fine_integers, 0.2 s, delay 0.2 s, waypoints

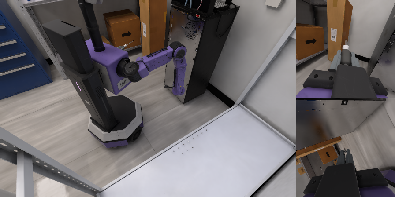R 473 -337 404, 67 51 -54, -44 -32 -84, 7. L 488 300 559, 100 0 0, 0 -100 -5, 29. Base. Camera -403 -727 1312, 51 41 -76, 60 -80 -3
47282,-33657,40406,-19547,9855,-5295,678,48779,29989,55851,-21933,535,-21962,2932,0,0,0

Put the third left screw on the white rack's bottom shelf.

38431,-41304,35050,-21851,10192,-4310,0,48777,29995,55832,-22018,534,-21917,1972,12,-10,-8
